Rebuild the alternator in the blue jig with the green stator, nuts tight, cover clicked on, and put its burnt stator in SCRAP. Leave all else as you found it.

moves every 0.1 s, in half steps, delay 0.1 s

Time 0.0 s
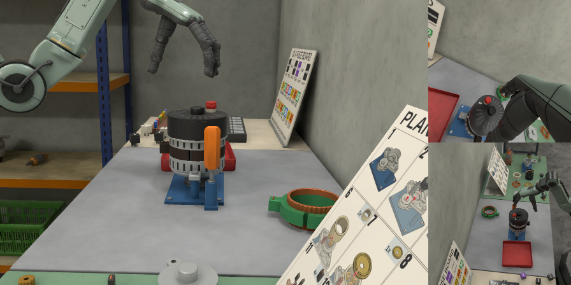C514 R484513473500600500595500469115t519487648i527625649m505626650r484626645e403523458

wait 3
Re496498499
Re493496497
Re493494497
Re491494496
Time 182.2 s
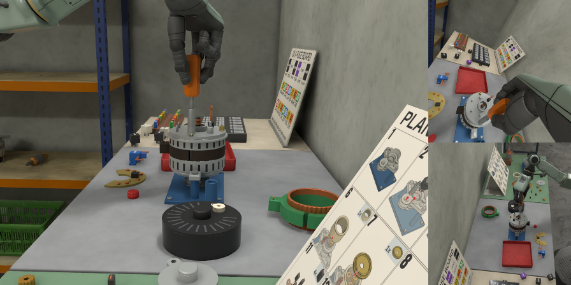C514 R489515454500600500556500583020t520538648i531577650m508576650r487551567e398489439

hold
R500492498
R500482500
R502480502500506500500
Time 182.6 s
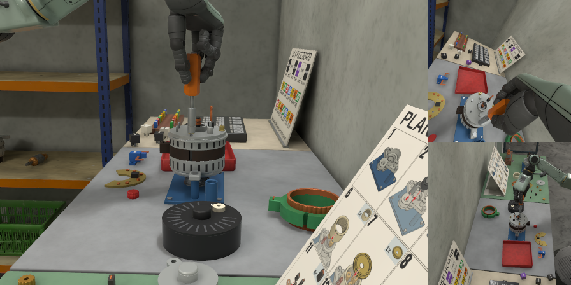C514 R490514454500600500556500583020t519538648i531576650m508576650r487551567e398489439

R507482505500514500500
R511486508500524500500
R514488513500532500500
R513490515500536500500
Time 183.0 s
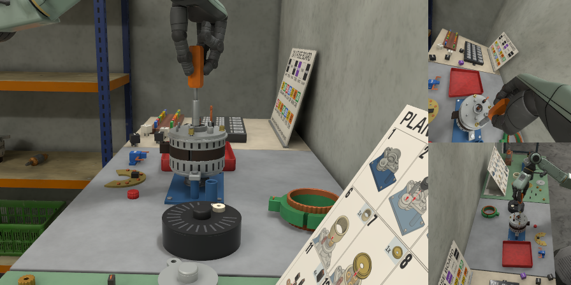C514 R491511455500600500567500575020t518538648i531576650m508576650r487551567e398489440

R516490513498536500500
R516490513498536500500
R516490513500536500500
R514492513500536500500
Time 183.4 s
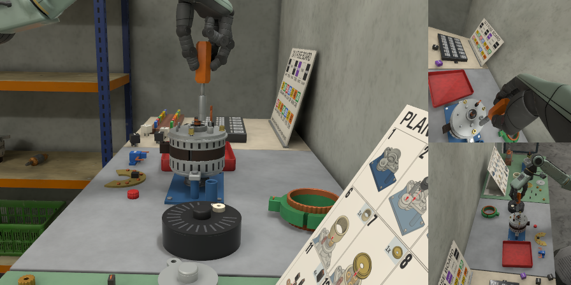C514 R495509458500600500585500553020t518538648i531576650m508576650r487551567e396490443

R514494511500536498500
R514494513500536498500
R514496513500536500500
R514498513498536500500
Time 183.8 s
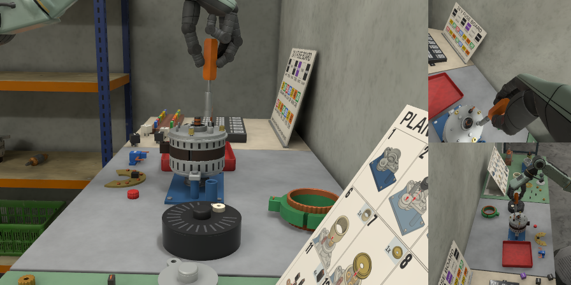C514 R498508461500600500596500528020t518538648i531576650m508576650r487551567e394490446

R516500513498536500500
R514502513500536500500
R512506510500536500500
R512508510498536498500
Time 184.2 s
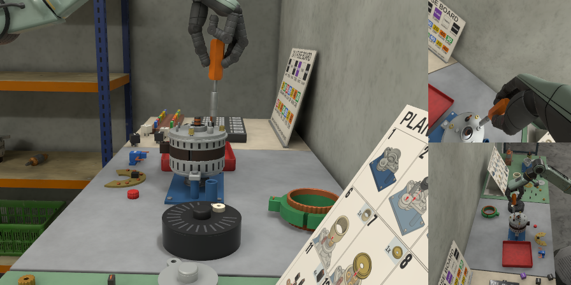C514 R501508463499600500600501500020t518538648i531576650m508576650r487551567e395490450

R512508510498536498500
R512510510500534500500t503522492i498489496
R512512510500532500500
R509510508500526500500
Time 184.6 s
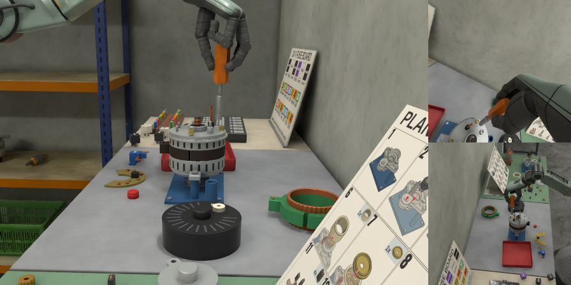C514 R504510465500600500596500473020t518538648i531576649m508576650r487551567e397489454

R505506505500518500500
R502502502500510500500
hold
R500500500
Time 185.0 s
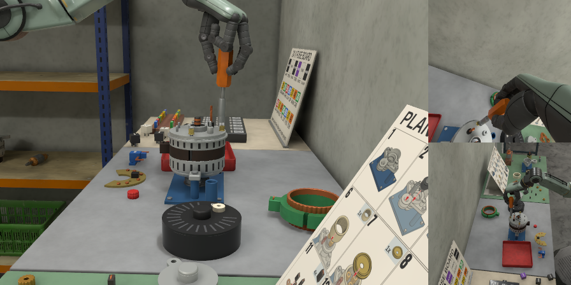C514 R505512466500600500592500462020t518538648i531576649m508576650r487551567e398488456

hold
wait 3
R502502502
R504506503
R504508503
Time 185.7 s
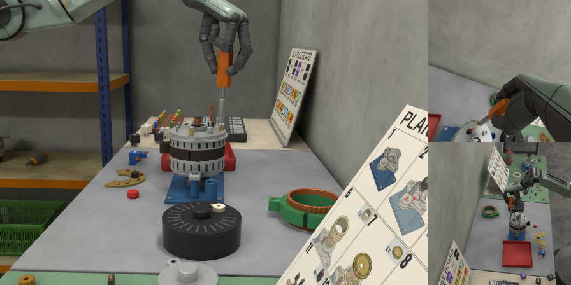C514 R505512466500600500592500462020t518538648i531576649m508576650r487551567e398488456

R502506502
hold
R500500502
hold
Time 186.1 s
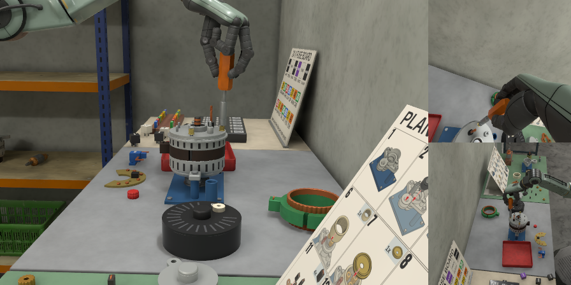C514 R506514467500600500592500462020t518538648i531576649m508576650r487551567e398488456

hold
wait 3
R500502498t504527491i498487496m500485494
Rt504528490
R500504500t504529490i497486496m499484494
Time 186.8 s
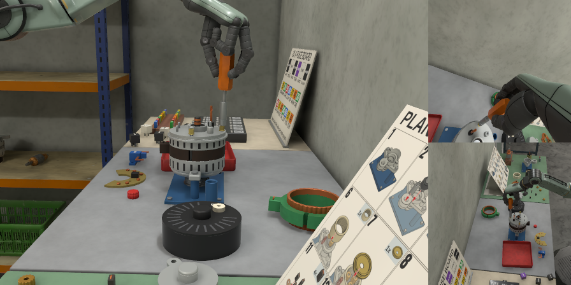C514 R506514467500600500592500462019t519538648i531576649m508576650r487551567e398488456

R500504500
R500504500i497486495
R500506500500498500500
R498504502500484500500
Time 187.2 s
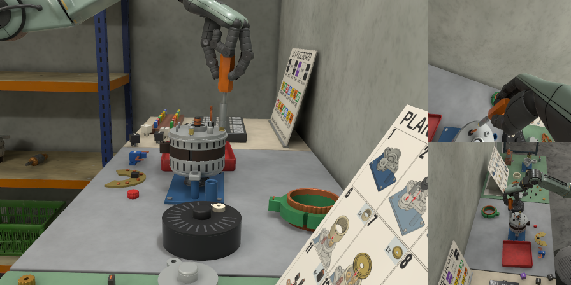C514 R506514467500600500592500462019t519538648i530576650m507576650r487551567e398488456

R498504502500468500500
R500502500500454500500
R500498500500446500500
R500496500500464498500
